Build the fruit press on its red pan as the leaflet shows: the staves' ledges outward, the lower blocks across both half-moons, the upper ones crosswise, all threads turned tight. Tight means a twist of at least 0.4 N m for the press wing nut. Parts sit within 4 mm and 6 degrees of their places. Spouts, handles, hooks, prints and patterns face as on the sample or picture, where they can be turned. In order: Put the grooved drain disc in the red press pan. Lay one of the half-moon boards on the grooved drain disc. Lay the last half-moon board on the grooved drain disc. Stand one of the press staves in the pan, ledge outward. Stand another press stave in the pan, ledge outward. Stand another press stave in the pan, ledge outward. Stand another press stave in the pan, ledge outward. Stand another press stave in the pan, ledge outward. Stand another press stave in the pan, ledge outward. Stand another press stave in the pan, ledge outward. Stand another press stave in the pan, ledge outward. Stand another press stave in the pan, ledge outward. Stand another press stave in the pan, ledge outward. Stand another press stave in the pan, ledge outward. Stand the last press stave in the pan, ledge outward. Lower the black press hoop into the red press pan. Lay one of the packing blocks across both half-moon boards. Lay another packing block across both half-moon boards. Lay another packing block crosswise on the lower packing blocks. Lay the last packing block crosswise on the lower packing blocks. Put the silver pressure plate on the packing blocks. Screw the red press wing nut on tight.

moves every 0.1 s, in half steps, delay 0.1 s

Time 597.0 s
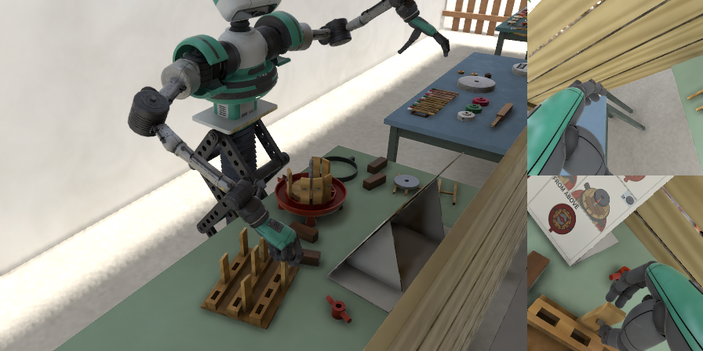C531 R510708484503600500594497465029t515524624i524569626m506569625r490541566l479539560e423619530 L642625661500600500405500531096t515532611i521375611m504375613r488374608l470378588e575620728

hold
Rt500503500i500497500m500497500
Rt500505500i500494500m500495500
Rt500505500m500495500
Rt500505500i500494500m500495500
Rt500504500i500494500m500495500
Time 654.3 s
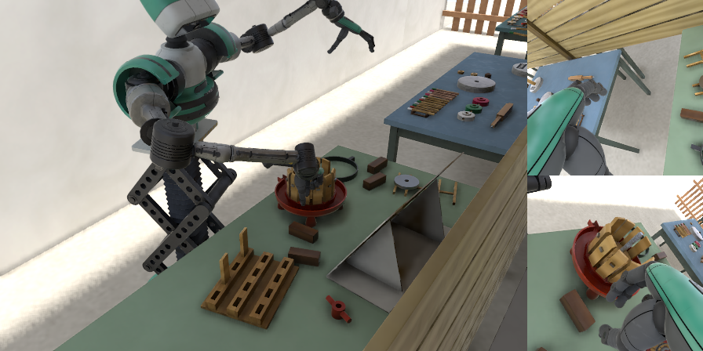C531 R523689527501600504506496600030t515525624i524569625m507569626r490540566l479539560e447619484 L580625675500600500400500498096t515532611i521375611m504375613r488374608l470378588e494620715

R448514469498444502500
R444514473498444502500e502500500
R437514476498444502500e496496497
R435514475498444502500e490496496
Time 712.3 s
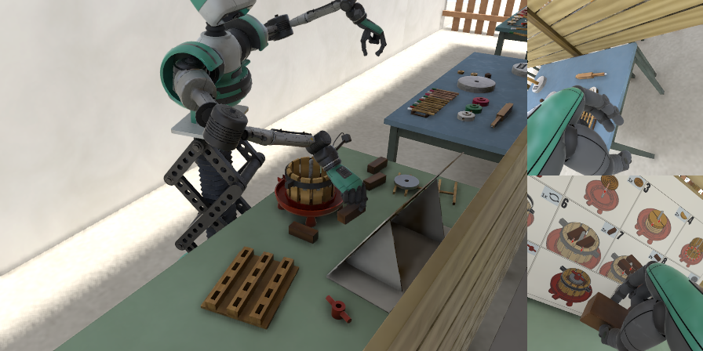C531 R567700540517599498570487430016t515525624i516568625m506545563r490543556l478542551e474623516 L607635706500600500400500498032t514477624i524430625m506430625r490459566l478461560e517618750

R514450561500442498500e482474489
R504452563500442498500e480474489
R493450566500442500500e476472488
R483452568502442500500e477472490
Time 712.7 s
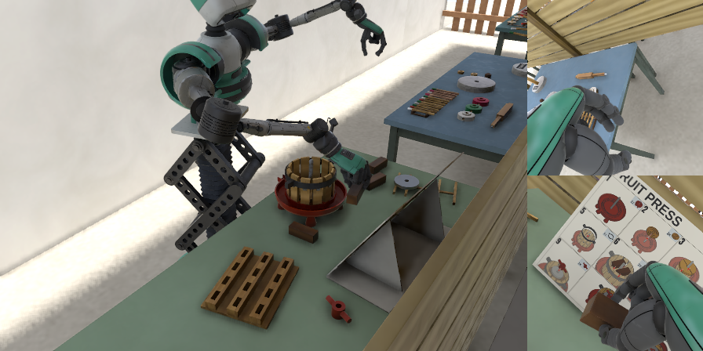C531 R568690553516599505592486464016t515525624i516568625m506545563r490543556l478542551e471617514 L607635706500600500400500498032t514477624i524430625m506430625r490459566l478461560e517619750

R477452567502442500500
R473456565500442500500
R472458560500442500500
R464468557502442500500
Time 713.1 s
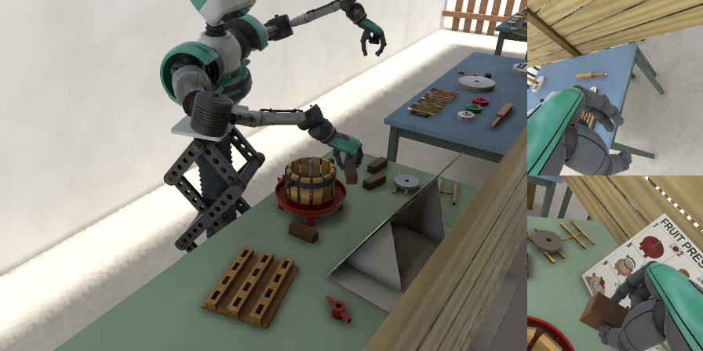C531 R563681567513599511599486505016t515525624i516568625m506545563r490543556l478542551e466612512 L607635706500600500400500498032t514477624i524430625m506430625r490459566l478461560e517618750

R451478553502442502500
R435486560500442500500e482476497
R424488567500442500500
R424490567500448502500
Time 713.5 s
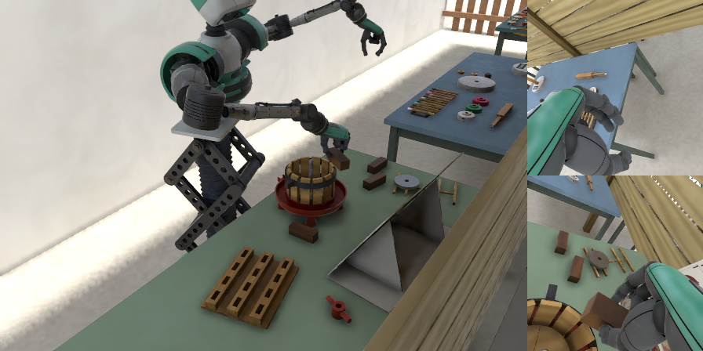C531 R552677578509598515591486540016t515525624i516568625m506545563r490543556l478542551e463608512 L607634706500600500400500498032t514477624i524430625m506430625r490459566l478461560e517618750

R433492560502454502500
R450494545502466502500
R467496529500476502500
R481498515500488502500
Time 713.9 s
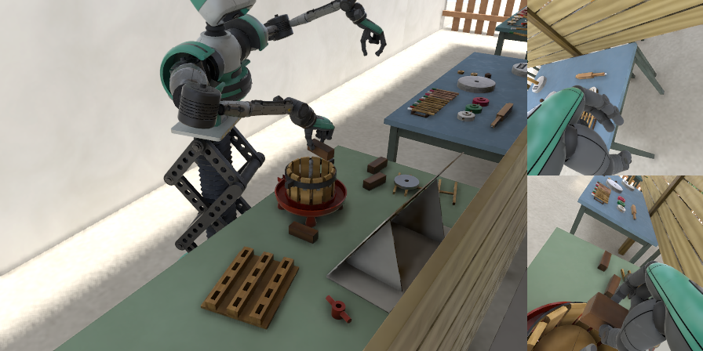C531 R540675589503598517575486565016t515525624i516568625m506545563r490543556l478542551e460607511 L607635706500600500400500498032t514477624i524430625m506430625r490459566l478461560e517618750

hold
hold
hold
R502510498497502504500
R502524498495502507500
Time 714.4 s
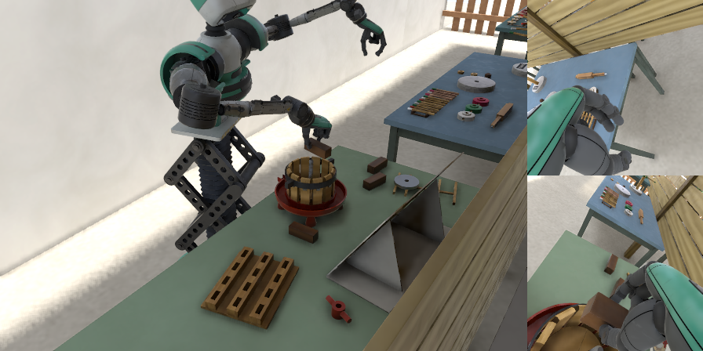C531 R539675590503598517573486566016t515525624i516568625m506545563r490543556l478542551e460607511 L607635706500600500400500498032t514477624i524430625m506430625r490459566l478461560e517618750

R500544498e521504506
R500562498e521512506
R500572500e523520506
R500574500e523524506
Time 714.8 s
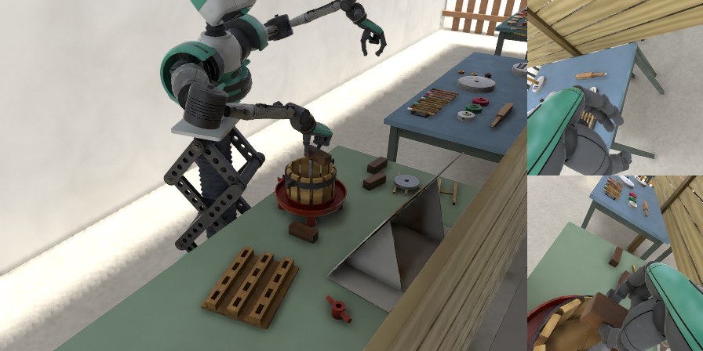C531 R539686590499599515574490566016t515525624i516568625m506545563r490543556l478542551e466609512 L607635706500600500400500498032t514477624i524430625m506430625r490459566l478461560e517618750

R498574500e523530508
R500570498e521528507
R502560498t500510498i500490498
R502546498
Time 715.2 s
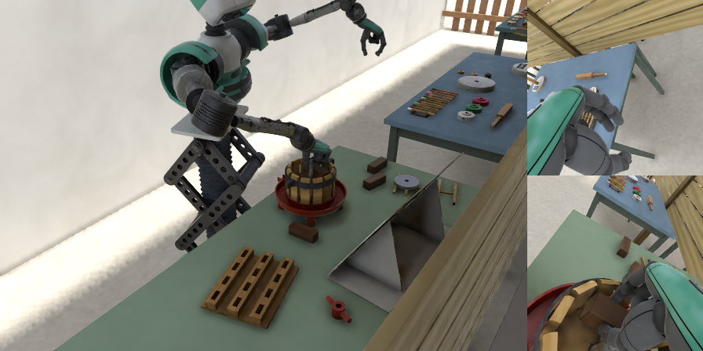C531 R538699590499599515574490566017t516525624i516568625m506545563r490543556l478542551e469614513 L607634706500600500400500498032t514477624i524430625m506430625r490459566l478461560e517618750

R502534498t500512498i501489498
R502526498t500513497i502488497
hold
Rt499513497
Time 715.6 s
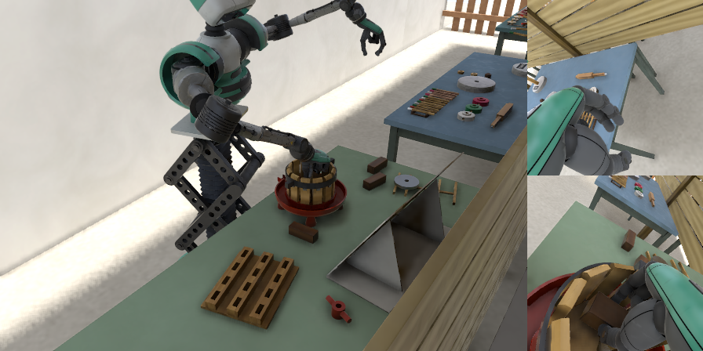C531 R538707590500599515574490566017t516524624i515568625m506545563r490543556l478542551e471618514 L606634706500600500400500498032t514477624i524430625m506430625r490459566l478461560e517618750

R502502500
hold
hold
R502502500502496502500
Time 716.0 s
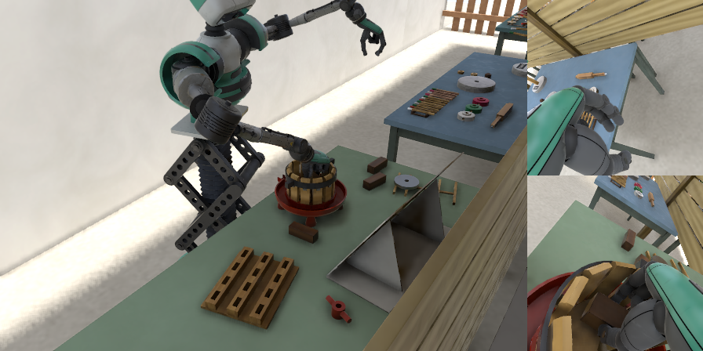C531 R538707590501599515575490566017t516525624i515568625m506545563r490543556l478542551e471618514 L606634706500600500400500498032t514477624i524430625m506430625r490459566l478461560e517618750

R500500500502492502500
R500502498500490502500e508496503
R500502498500492502500
hold
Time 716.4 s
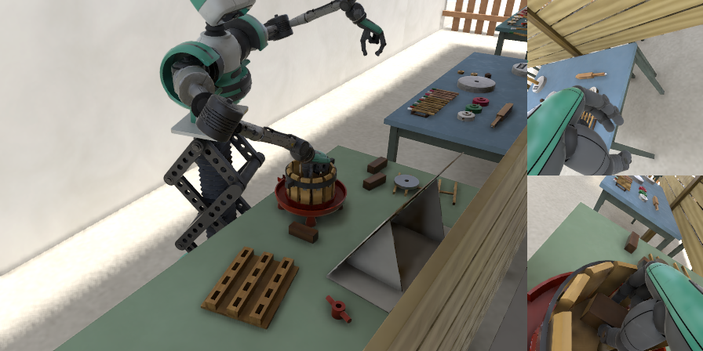C531 R538707590500599515571490569016t516525624i515568625m506545563r490543556l478542551e472617514 L607634706500600500400500498032t514477624i524430625m506430625r490459566l478461560e517618750

hold
R502502498501498504500
Rt498512497
hold
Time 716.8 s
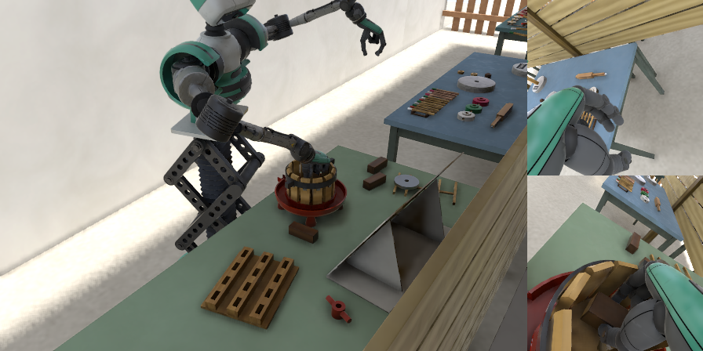C531 R538707590499599515571490570016t516525624i515568625m506545563r490543556l478542551e472617515 L606634706500600500400500498032t514477624i524430625m506430625r490459566l478461560e517618750

hold
Rt498509498i502491498
Rt499503499i500497499
Rt500499500i500501500
R502502500502498502500t500499500i500501500
Rt499498500i500501500
R502500500t499497500i500502500
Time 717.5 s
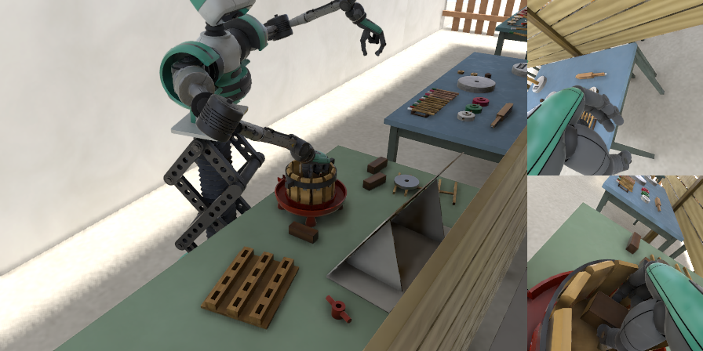C531 R538708589500599515570490570019t517523624i515570625m506545563r490543556l478542551e472617515 L607634706500600500400500498032t514477624i524430625m506430625r490459566l478461560e517618750

hold
hold
Rt499499500
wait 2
Lt501501500i500498501m500501499
Lt500508502i498490503m500509494
Lt500520502i496477502m499522478
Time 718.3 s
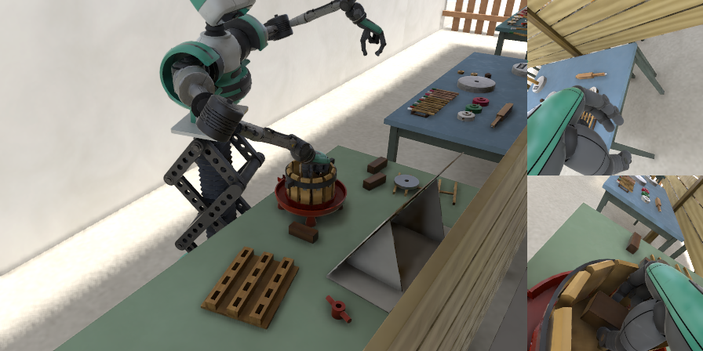C531 R538708589500599515570490570023t516521624i515572625m506545563r490543556l478542551e472617515 L607634706500600500400500498033t515478624i524428626m506430625r490459566l478461560e517618750

Lt500529499i494472498m500525460
Lt500526497i494476496m502517461
Li495487497
Lt500508498m500500488
